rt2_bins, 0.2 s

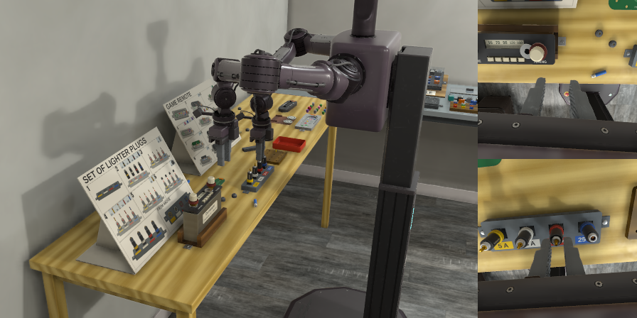R 405 -62 887, 0 0 -100, 1 -100 0, 16. L 400 279 1008, 0 0 -100, -6 -100 0, 32. Base. Camera -217 1651 1661, 35 -85 -40, -92 -39 1

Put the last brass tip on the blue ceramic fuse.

0 129 113 137 128 128 128 217 128 128 128 128 128 128 182 128 128 128
